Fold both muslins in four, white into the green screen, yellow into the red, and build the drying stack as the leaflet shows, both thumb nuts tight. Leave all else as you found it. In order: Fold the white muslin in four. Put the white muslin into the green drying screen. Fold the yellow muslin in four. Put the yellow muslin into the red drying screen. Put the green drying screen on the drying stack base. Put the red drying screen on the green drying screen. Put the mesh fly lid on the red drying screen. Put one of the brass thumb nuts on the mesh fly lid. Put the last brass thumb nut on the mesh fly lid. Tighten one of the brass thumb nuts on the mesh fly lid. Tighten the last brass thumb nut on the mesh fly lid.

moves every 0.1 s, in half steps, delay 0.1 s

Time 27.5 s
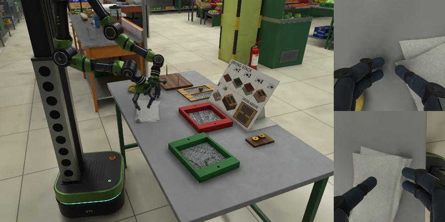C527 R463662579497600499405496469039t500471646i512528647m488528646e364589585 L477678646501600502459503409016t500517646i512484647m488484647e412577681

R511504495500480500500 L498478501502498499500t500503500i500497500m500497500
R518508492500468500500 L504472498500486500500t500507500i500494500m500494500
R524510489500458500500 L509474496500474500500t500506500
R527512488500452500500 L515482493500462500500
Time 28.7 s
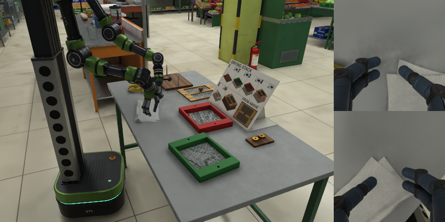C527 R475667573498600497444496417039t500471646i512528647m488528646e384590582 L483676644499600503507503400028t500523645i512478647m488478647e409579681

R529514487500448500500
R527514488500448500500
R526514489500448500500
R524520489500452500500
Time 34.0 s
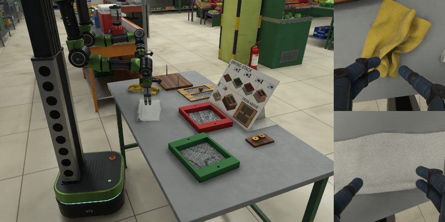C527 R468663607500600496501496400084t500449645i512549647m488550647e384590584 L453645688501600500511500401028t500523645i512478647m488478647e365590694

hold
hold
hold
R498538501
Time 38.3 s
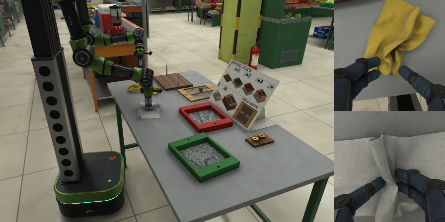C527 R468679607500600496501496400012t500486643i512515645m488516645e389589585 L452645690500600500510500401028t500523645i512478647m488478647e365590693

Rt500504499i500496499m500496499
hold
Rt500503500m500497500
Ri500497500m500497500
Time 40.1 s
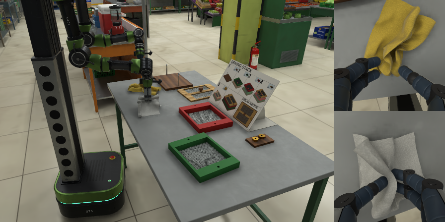C527 R468664607500600497501497400004t500490643i512510646m488511645e384590584 L452645690500600500510500401028t500523645i512478647m488478647e365590693

R497478499
R497454497
R496426491
R490410478500502500500
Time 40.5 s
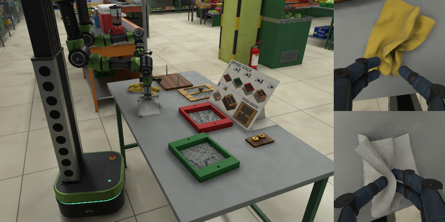C527 R468660607500600497501497400004t500490643i512510646m488510645e384590584 L452645690500600500510500401028t500523645i512478647m488478647e365590693

R480420450500516500500
R468440418500530500500
R460464391500540500500
R454480376500546500500
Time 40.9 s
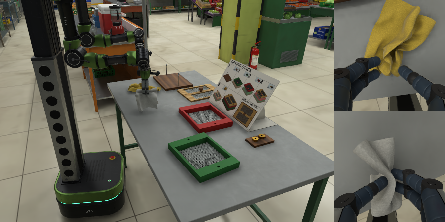C527 R465648597500600497489497401003t500490643i512510646m488510645e376590584 L452645690500600500510500401028t500523645i512478647m488478647e365590693

R452488368500546500500
R451492366500548500500m500495498
R452494364500548500500
R450494364500548500500
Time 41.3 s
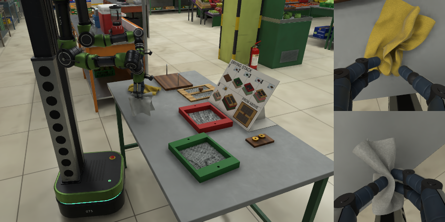C527 R457646576500600498464498407003t500490643i512510646m488510645e369590586 L452645689500600500510500401028t500523645i512478647m488478647e365590693

R450494364500548500500
R449494365498546501500t500505498
R450494363498546501500
R450494363497546499500m500496499
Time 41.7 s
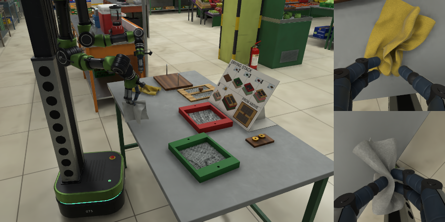C527 R451646558499600499445499417003t500490643i512510646m488510645e368590589 L452645690500600500510500401028t500523645i512478647m488478647e365590693

R452494362497548499500
R450494363500548500500
R450494363500548500500t500505498
R450494363500548500500i500495498
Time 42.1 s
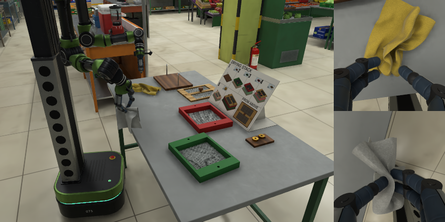C527 R443645536500600500425500434002t500490643i512510646m488509645e372590589 L452645690500600500510500401028t500523645i512478647m488478647e365590693

R450494363498548501500t500505498
R450494363498548501500
R450492363498546501500
R451492366500546500500
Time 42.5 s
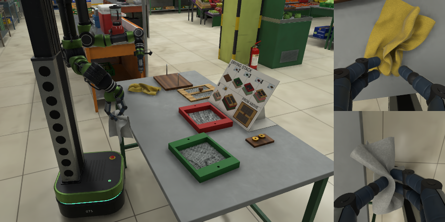C527 R435644512500600500409500458002t500491643i512509646m488509645e378590581 L452645689500600500510500401028t500523645i512478647m488478647e365590693

R457492379500542500500
R462494401500534500500
R473496435498522501500
R485496465
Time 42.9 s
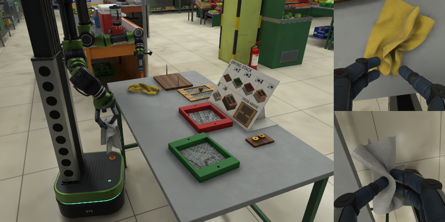C527 R429643495500600501403500476001t500491643i512509646m488509645e381589571 L452645689500600500510500401028t500523645i512478647m488478647e365590693

hold
hold
hold
hold
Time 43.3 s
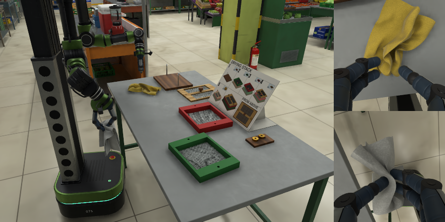C527 R428643494500600500402500478001t500491643i512509645m488509645e381589570 L452645689500600500510500401028t500523645i512478647m488478647e365590693

hold
hold
B501498501
B504491506
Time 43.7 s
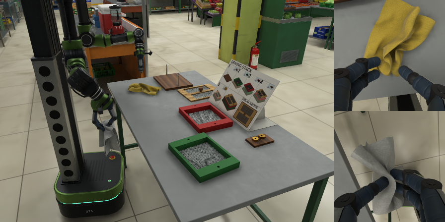C527 R429643494500600500402500478001t500491643i512509645m488509645e382589570 L452645689500600500510500401028t500523645i512478647m488478647e365590693

B509480513
B515469521
B520459527
B523451532
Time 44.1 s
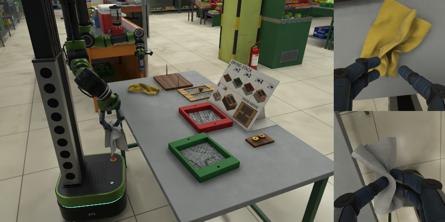C527 R443642488500600500404500473001t500491643i512509645m488509645e392589561 L455645684500600500516500401028t500523645i512478647m488478647e369590683

B526446536
B527444538
B527444538
B525447536
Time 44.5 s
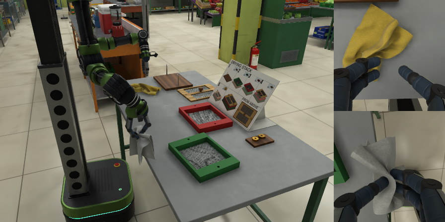C527 R470643476500600500407500464001t500491643i512509645m488509645e409589548 L463645673500600500525500403028t500523645i512478647m488478647e375590667

B523453532
B519461526
B514470520
B508481513
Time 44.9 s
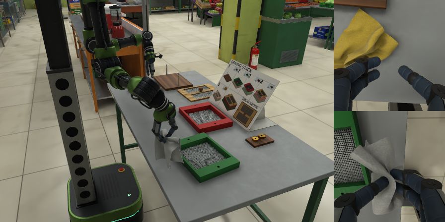C527 R496643470499600500410499455001t500491643i512509645m488509645e429589535 L471645665500600500534500406028t500523645i512478647m488478647e384590650

hold
hold
hold
hold
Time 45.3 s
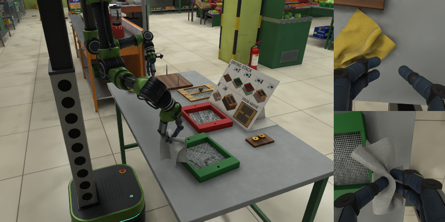C527 R499643470500600500411500454001t500491643i512509646m488509645e434589532 L471645665500600500535500407028t500523645i512478647m488478647e386590646

hold
hold
hold
hold
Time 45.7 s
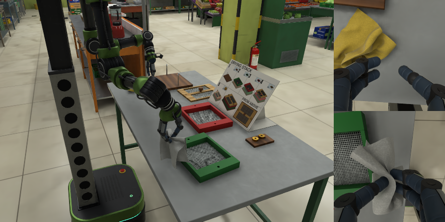C527 R499643469500600500411500454001t500491643i512509645m488509645e434589532 L472645664500600500535500406028t500523645i512478647m488478647e386590646

hold
hold
hold
hold
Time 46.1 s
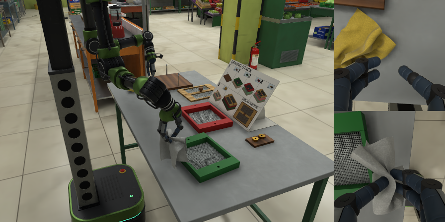C527 R499643469500600500411500454001t500491643i512509645m488509645e434589532 L472645665500600500535500406028t500523645i512478647m488478647e386590646

hold
hold
hold
hold
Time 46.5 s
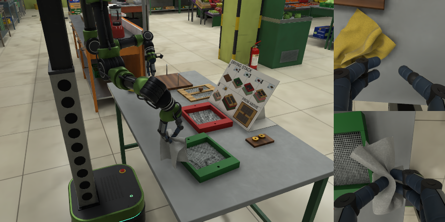C527 R499643469500600500411500454001t500491643i512509646m488509645e434589532 L472645665500600500535500406028t500523645i512478647m488478647e386590646

hold
hold
hold
R510514507
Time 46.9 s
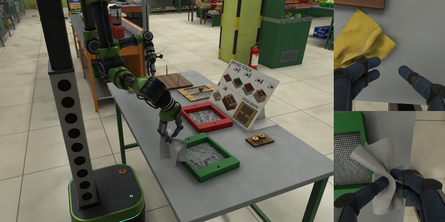C527 R499643469500600500411500454001t500491643i512509645m488509645e434589532 L472645665500600500535500406028t500523645i512478647m488478647e386590646

R524530515
R542548525
R556560532
R568560540
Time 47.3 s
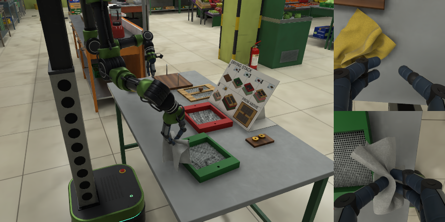C527 R503648472499600500411500454001t500491643i512509645m488509645e435589532 L472645665500600500535500406028t500523645i512478647m488478647e386590646

R577556545
R582550547
R585550548
R582556547
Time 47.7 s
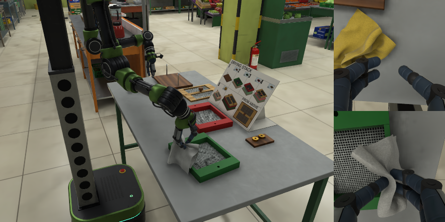C527 R516657478499600500411499454001t500491643i512509645m488509645e439588530 L472645665500600500535500406028t500523645i512478647m488478647e386590646

R579562544
R575568541
R573566540
R567556538
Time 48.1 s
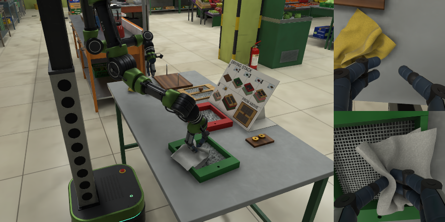C527 R530669486499600500411499454001t500491643i512509645m488509645e449586526 L472645665500600500535500406028t500523645i512478647m488478647e386590646

R561542534
R551528530
R539520524
R524510515t500501500i500499499m500500499
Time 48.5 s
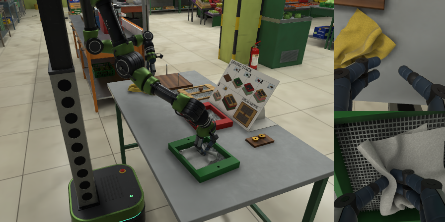C527 R538674490499600500411499454001t500491643i512509645m488509645e456583524 L472645665500600500535500406028t500523645i512478647m488478647e386590646

R513504510t500494502i500505501m500506501
Rt500489502i500509501m500510501
Rt500489502i500509501
Rt500493501m500506501
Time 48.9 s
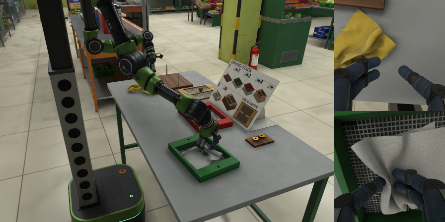C527 R541676491500600500411500454018t500482645i512516646m488517646e459582523 L472645665500600500535500406028t500523645i512478647m488478647e386590646

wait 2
R498498501
R501498502
R503498503
R510496507
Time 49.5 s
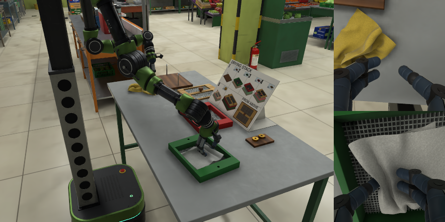C527 R541676492500600500411500454023t500479645i512519647m488519647e459582523 L472645665500600500535500406028t500523645i512478647m488478647e386590646

R513494510
R516490511
R518486512
R524476514
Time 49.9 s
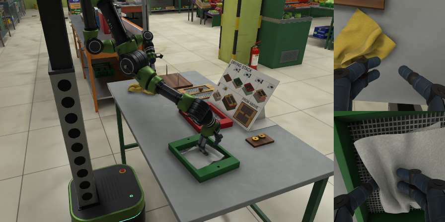C527 R543675493500600500411500454023t500479645i512519647m488519647e461581523 L472645665500600500535500406028t500523645i512478647m488478647e386590646

R527468516
R528462518
R528464518
R519472513
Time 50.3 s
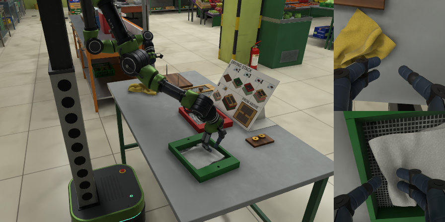C527 R547671495500600500411500454023t500479645i512519647m488519647e462581524 L472645665500600500535500406028t500523645i512478647m488478647e386590646

hold
R503492503
hold
hold
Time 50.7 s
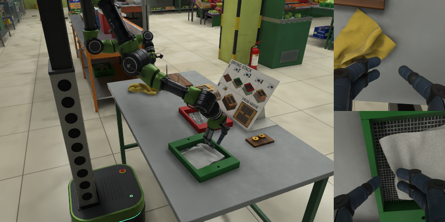C527 R550668496500600500411500454023t500479645i512519647m488519647e463581525 L472645665500600500535500406028t500523645i512478647m488478647e386590646

hold
R496476502 L494532501503490501500t500496500i500506499m500506499
R491454504500498500500 L492566501503480501500
R476438511500488500500 L489594500505474502500i500506500m500506500
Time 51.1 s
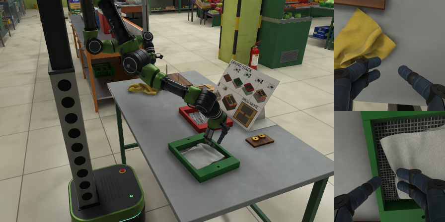C527 R550667496500600500411500454023t500479645i512519647m488519647e463581525 L472647665500600501538501407024t500521645i512480647m488480647e386590646

R460434518500476500500 L489598500505472502500t500496500i500505500m500505500
R446434526500468500500 L489574500504478500500t500496500i500503500m500503500
R437436530500462500500 Lt500501500i500501500m500501500
R431438533500458500500 Lt500497499i500503499m500503499
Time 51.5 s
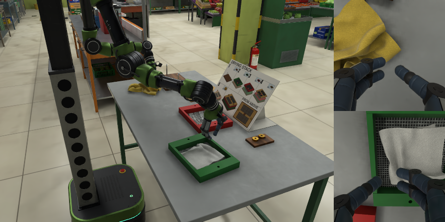C527 R543656500500600500419500442023t500479645i512519647m488519647e453585529 L470662665498600503550504414014t500517645i512486646m488485647e384590645

R431440533500458500500 Lt500498500i500501500m500501500
R439448530501462502500 L498500501500500500500t500497499i500502499m500502499
R448456525501468502500 Lt500495499i500504499m500504499
R466470517501478502500 Lt500500501i500499501m500499501
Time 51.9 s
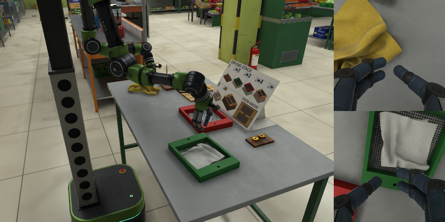C527 R535648504501600499431500427023t500479645i512519647m488519647e447587532 L470662665498600503551504414011t500515644i512487646m488487646e384590645

Lt500499500i500501500m500501500
R491492504 Lt500502501i500498501m500498501
hold
hold
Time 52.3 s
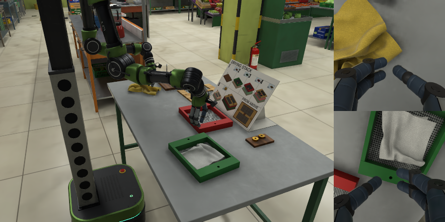C527 R532645505500600500437500422023t500479645i512519647m488519647e445588533 L470662665498600503551504414011t500515645i512487647m488487647e384590645

Li500499500m500499500
L500506500
L510538502
L519574504
L520588506
L513582505
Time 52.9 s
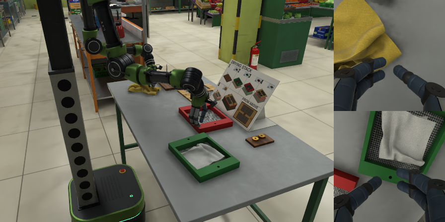C527 R531645505500600500437500422023t500479645i512519647m488519647e445588533 L472667665498600503551504414011t500515645i512486647m488486647e386590646

L503554503
hold
hold
hold
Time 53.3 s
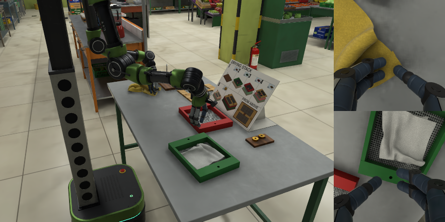C527 R532645505500600500437500422023t500479645i512519647m488519647e445588533 L474677665498600503551504414011t500515645i512486646m488486647e391590648

hold
L498500501
hold
hold
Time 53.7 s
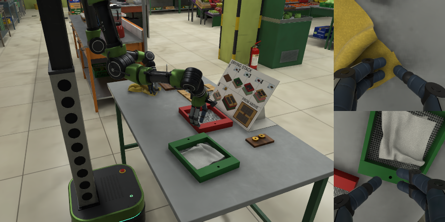C527 R532645505500600500437500422023t500479645i512519647m488519647e445588533 L473678665498600503551504414011t500515645i512486646m488486647e391590648

L498500501
L498502501
hold
L498504501
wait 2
L501502493
L505502478t500501501
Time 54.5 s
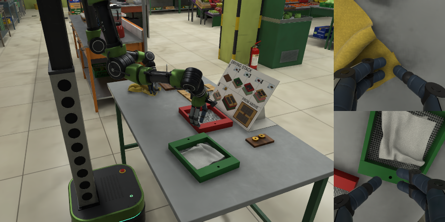C527 R532645505500600500437500422023t500479645i512519647m488519647e445588533 L473678665498600503551504414011t500515645i512486646m488486647e391590648

L510502463
L513502450
L515504441
L515504434t500503501
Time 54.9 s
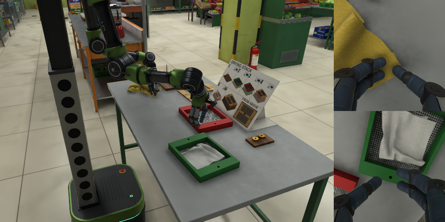C527 R532645505500600500437500422023t500479645i512519647m488519647e445588533 L475678661498600503551504414010t500513645i512486646m488486647e391590648

L516504427t500504502
L516504423
L517504420
L517504416t500505502
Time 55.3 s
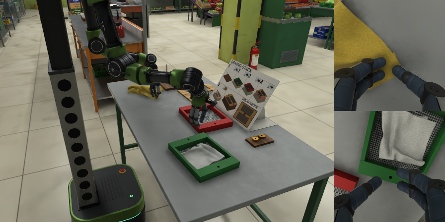C527 R532645505500600500437500422023t500479645i512519647m488519647e445588533 L478678649498600504551504414009t500513645i512486647m488486647e391590647

L516504412
L517504409t500506502
L516504408
L515504406t500507502
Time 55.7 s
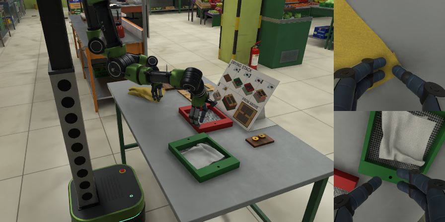C527 R532645505500600500437500422023t500479645i512519647m488519647e445588533 L482678636498600504551504414010t500513645i512486647m488486647e393590647

L514504404
L512504405
L510504406t500506502
L511506407
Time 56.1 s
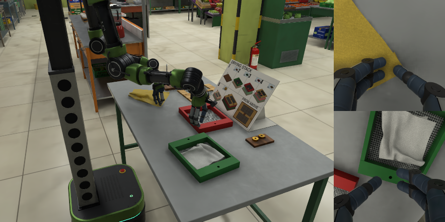C527 R532645505500600500437500422023t500479645i512519647m488519647e445588533 L484678621498600504551504414011t500515645i512486647m488486647e397590645

L508504411
L509504413
L506504414
L505504419
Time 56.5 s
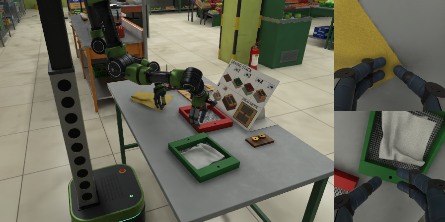C527 R532645505500600500437500422023t500479645i512519647m488519647e445588533 L486678609498600504551504414011t500515645i512486647m488486647e401589643

L503504424
L503504429
L501504434
L501504438
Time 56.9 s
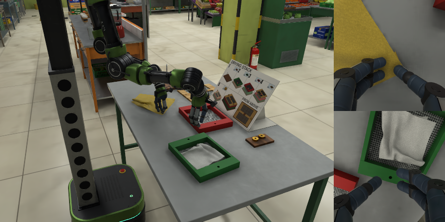C527 R532645505500600500437500422023t500479645i512519647m488519647e445588533 L488678597499600503551504414012t500515646i512486647m488486647e405588639

L500504452
L498504470
hold
hold
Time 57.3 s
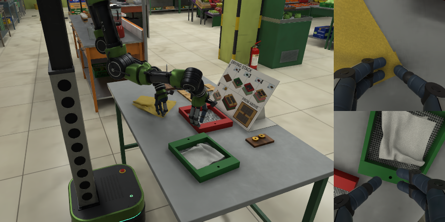C527 R532645505500600500437500422023t500479645i512519647m488519647e445588533 L488678588499600503551504414012t500516646i512486646m488486647e409587636

hold
Lt500504501
hold
L498486501
L496466502
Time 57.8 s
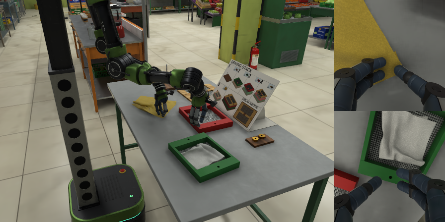C527 R532645505500600500437500422023t500479645i512519647m488519647e445588533 L488678588499600503551503414012t500516646i512486646m488486647e409587636

L492438506500502500500t500512501i500491500m500491500
L481412517t500515499i500483500m500483500
L464406538500506500500t500517499i500479500m500479500
L442418561497508499500t500511499
